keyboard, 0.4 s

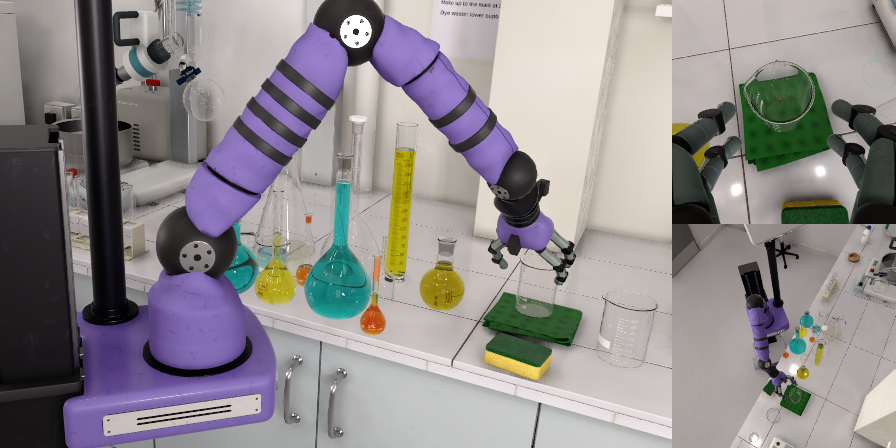R 376 468 1192, 38 77 52, 81 0 -59, 86, tips 19 -51 146, 18 51 147, -18 51 147, -18 -51 147. Camera 601, 2 33 94, 100 -5 0

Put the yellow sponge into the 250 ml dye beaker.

> a21 f1 s18 e15 j1
